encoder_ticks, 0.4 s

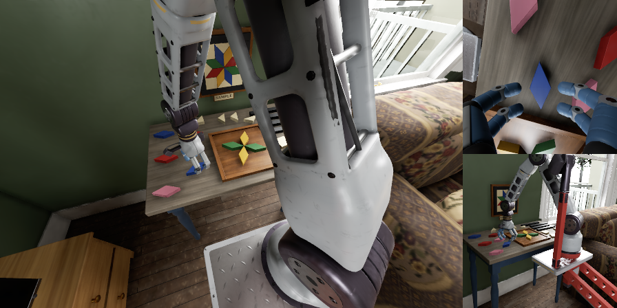R joints -26 28 125 -1 27 5, 699 193 46, 1 0 -100, 93 37 0, 53, tips 19 -34 134, 18 35 134, -18 35 134, -18 -35 135. Torso joints 354. Camera 305 167 541, 62 -19 -76, -29 -96 0
1753,2362,3468,2042,2359,2101,53,19,-34,134,18,35,134,-18,35,134,-18,-35,135,354

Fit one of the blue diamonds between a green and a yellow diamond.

1752,2394,3469,2042,2326,2096,41,19,-30,130,18,26,131,-18,26,131,-18,-26,131,354
